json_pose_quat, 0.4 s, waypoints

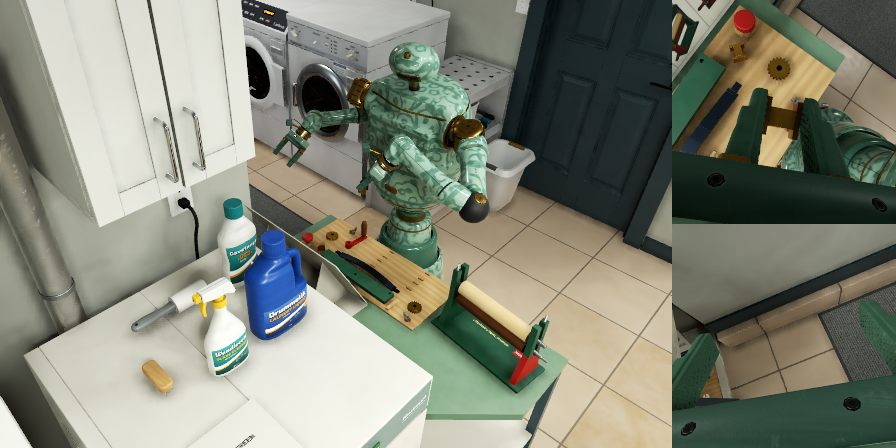R 243 -527 875, 75 -16 -65, -20 -98 0, 110. L 374 50 1074, 23 -54 -81, -92 -39 0, 26. Base. Camera 1534 1066 2098, -56 -55 -61, -71 71 1
{"right": {"position": [0.243, -0.527, 0.875], "rotation": [0.045, 0.903, -0.092, 0.418], "gripper": 0.110}, "left": {"position": [0.374, 0.050, 1.074], "rotation": [0.169, 0.793, -0.526, 0.259], "gripper": 0.026}, "base": [0.000, 0.000, 0.000]}

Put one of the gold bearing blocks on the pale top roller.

{"right": {"position": [0.244, -0.527, 0.875]}, "left": {"position": [0.388, 0.135, 1.134], "rotation": [0.142, 0.842, -0.444, 0.271], "gripper": 0.016}, "base": [0.000, -0.001, 0.000]}
